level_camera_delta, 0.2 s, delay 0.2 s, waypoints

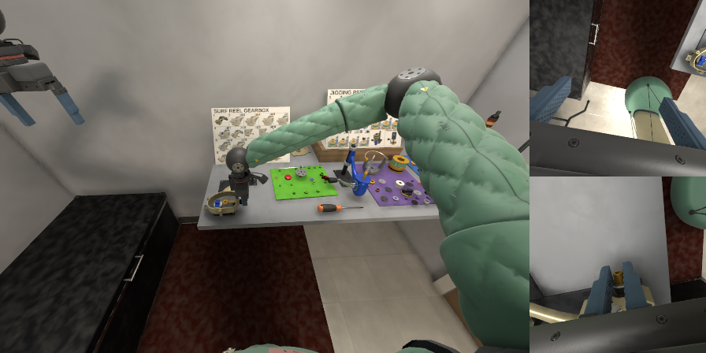R -82 570 498, 2 100 0, 5 0 -100, 15. L -535 194 439, 0 100 0, 100 0 7, 110. Base. Head -4 41. Camera 1427, 0 66 75, 100 0 0

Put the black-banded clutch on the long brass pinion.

R501497499500500503500 L499500500500500500500
